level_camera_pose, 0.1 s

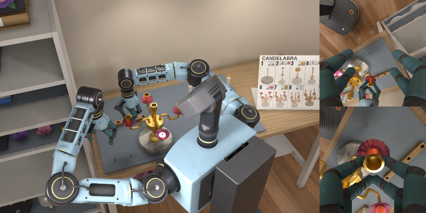R -161 1069 1096, 2 100 1, -83 1 56, 23, tips 18 -18 130, 19 21 131, -19 5 126, -19 -5 126. L -243 926 838, 3 99 10, -97 0 24, 65, tips 18 40 131, 19 -41 131, -19 -40 131, -19 40 131. Base. Camera 1285, -2 68 73, 100 3 0
R460767524502600501417501556023t500500500i500500500m500500500r500500500 L439731460503599510403500524065t500500500i500500500m500500500r500500500 B500500500

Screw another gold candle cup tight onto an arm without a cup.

R461767523502600501440500580008t500524489i500463480m500479486r500521486 Li500499500
